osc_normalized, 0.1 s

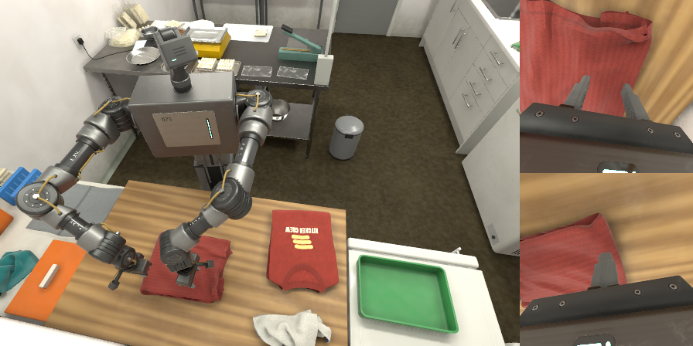R 519 -229 73, -1 0 -100, -20 -98 0, 0. L 545 -23 79, 0 0 -100, 98 -20 0, 55. Base. Camera 864 252 1143, -61 0 -79, 4 100 -3

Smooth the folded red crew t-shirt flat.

[0.038, -0.011, 0.001, 0.000, 0.000, 0.000, 1.00, 0.005, -0.009, -0.014, 0.000, 0.000, 0.000, 0.06, 0.000, 0.000, 0.000]
